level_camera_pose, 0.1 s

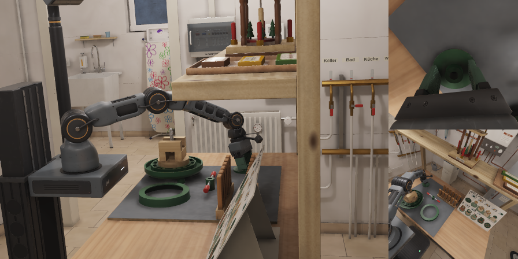R 177 621 2006, 23 96 -14, -51 0 -86, 58. Base. Camera 657, -1 22 97, 100 6 0
R544655751523596486449500414058 B500500500

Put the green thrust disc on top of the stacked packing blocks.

R544655751523596486449500414025
